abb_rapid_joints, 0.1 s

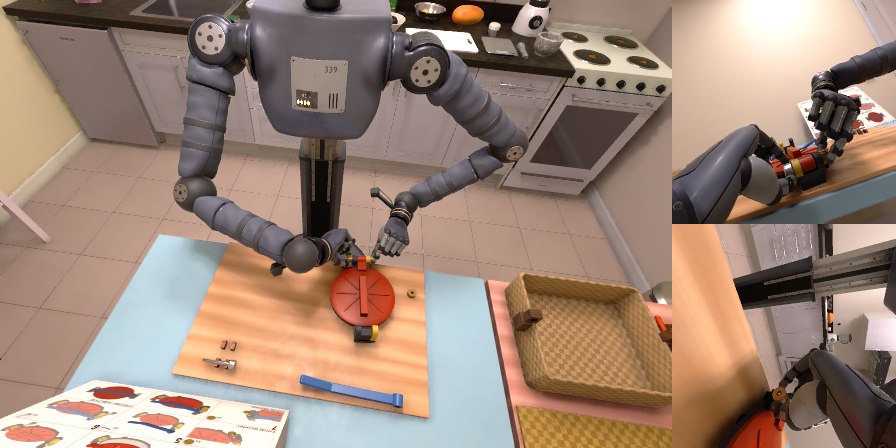R joints 40 12 -67 86 92 -84 -137, 331 101 46, -3 64 -77, -100 -6 -2, 8, tips 14 30 124, 16 63 125, 6 43 67, -10 41 60, -22 41 53. L joints 5 60 -86 111 -100 -69 151, 323 173 44, 70 -46 -54, -62 -3 -78, 7, tips 15 -31 124, 16 -63 125, 6 -44 64, -10 -42 57, -22 -41 52. Torso joints 815. Camera 811 55 770, -64 1 -77, -5 100 5
T_ROB_R: MoveAbsJ [39.5,12.3,-67.4,86.4,91.5,-83.6,-136.7], vmax, fine, tool0;
T_ROB_R: g_MoveTo 8.3;
T_ROB_R: Set_thumb [14.0,30.0,124.1];
T_ROB_R: Set_index [15.8,63.0,125.3];
T_ROB_R: Set_middle [6.3,43.4,66.7];
T_ROB_R: Set_ring [-9.8,41.4,59.5];
T_ROB_R: Set_little [-21.7,40.7,53.3];
T_ROB_L: MoveAbsJ [4.7,59.7,-85.8,110.5,-100.4,-68.8,151.1], vmax, fine, tool0;
T_ROB_L: g_MoveTo 7.2;
T_ROB_L: Set_thumb [15.4,-31.4,123.9];
T_ROB_L: Set_index [15.6,-62.8,125.0];
T_ROB_L: Set_middle [6.5,-44.5,63.8];
T_ROB_L: Set_ring [-9.5,-42.0,57.0];
T_ROB_L: Set_little [-21.8,-40.6,51.9];
Set_torso [815.0];

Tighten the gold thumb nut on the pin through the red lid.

T_ROB_R: MoveAbsJ [38.5,17.1,-72.2,101.4,73.4,-74.6,-131.9], vmax, fine, tool0;
T_ROB_R: g_MoveTo 11.8;
T_ROB_R: Set_thumb [14.0,27.7,124.0];
T_ROB_R: Set_index [15.8,64.3,125.3];
T_ROB_R: Set_middle [6.3,43.5,67.1];
T_ROB_R: Set_ring [-9.9,41.5,60.0];
T_ROB_R: Set_little [-21.0,40.4,53.6];
T_ROB_L: MoveAbsJ [6.1,64.9,-83.8,120.5,-83.9,-58.0,146.5], vmax, fine, tool0;
T_ROB_L: g_MoveTo 8.8;
T_ROB_L: Set_thumb [15.2,-30.0,123.7];
T_ROB_L: Set_index [15.5,-63.9,124.8];
T_ROB_L: Set_middle [6.5,-43.7,64.6];
T_ROB_L: Set_ring [-9.7,-41.6,56.8];
T_ROB_L: Set_little [-21.6,-40.3,52.3];
